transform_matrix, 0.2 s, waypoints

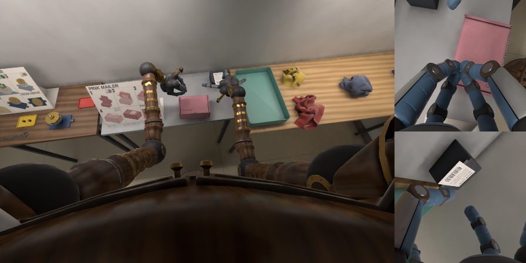R 799 -234 161, 78 7 -62, 61 5 79, 30, tips 0 -25 179, 146 0 157, 0 25 179, -144 0 159. L 720 49 201, 15 -56 -81, -54 -74 41, 4, tips 0 12 180, 11 0 181, -1 -11 181, -12 0 182. Base. Camera 93 -4 1043, 37 -2 -93, -6 -100 0
right matrix: -0.088 0.614 0.784 0.799 0.996 0.051 0.073 -0.234 0.005 0.788 -0.616 0.161; gripper: 0.030; thumb: 0.000 -0.025 0.179; index: 0.146 0.000 0.157; middle: 0.000 0.025 0.179; ring: -0.144 0.000 0.159
left matrix: 0.827 -0.541 0.154 0.720 -0.377 -0.736 -0.563 0.049 0.418 0.408 -0.812 0.201; gripper: 0.004; thumb: 0.000 0.012 0.180; index: 0.011 0.000 0.181; middle: -0.001 -0.011 0.181; ring: -0.012 0.000 0.182
base: 0.000 0.000 0.000

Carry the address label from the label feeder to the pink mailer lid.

right matrix: -0.088 0.614 0.784 0.812 0.996 0.050 0.072 -0.233 0.005 0.788 -0.616 0.127; middle: 0.000 0.024 0.179; ring: -0.146 0.000 0.158
left matrix: 0.827 -0.541 0.153 0.720 -0.377 -0.736 -0.563 0.049 0.417 0.408 -0.812 0.200; gripper: 0.000; thumb: 0.000 0.007 0.177; index: 0.002 0.000 0.176; middle: 0.000 -0.001 0.176; ring: -0.002 0.000 0.177
